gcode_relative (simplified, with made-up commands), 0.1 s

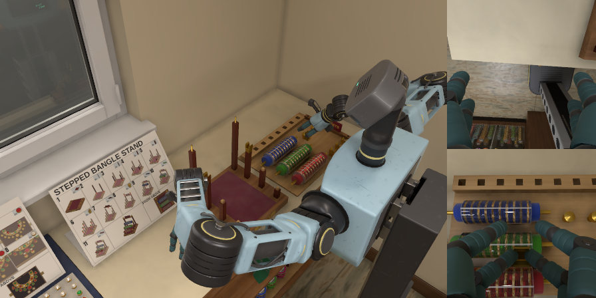R 426 -420 164, 57 -4 -82, -6 -100 1, 30, tips 19 -23 131, 19 23 131, -19 11 128, -19 -12 128. L 367 299 256, 0 0 -100, 0 -100 0, 112, tips 19 66 131, 19 -66 131, -19 -66 131, -19 66 131. Base. Camera -126 751 1174, 48 -57 -66, -76 -65 0

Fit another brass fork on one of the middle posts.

T1 G91 G1 X2.8 Y24.2 Z4.7 A0.0 B0.0 C0.0 S29.8
